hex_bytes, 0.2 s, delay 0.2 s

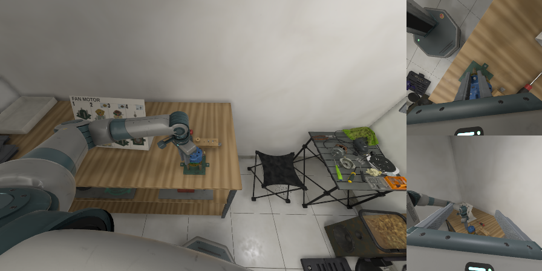R 406 208 208, -80 7 60, 59 27 76, 128. L -89 675 396, 0 100 0, -69 0 72, 20. Base. Head 16 51. Camera 1643, 0 77 63, 100 0 0

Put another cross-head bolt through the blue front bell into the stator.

8008008008008008000007F681F6D57FF80781CD82800800800800800
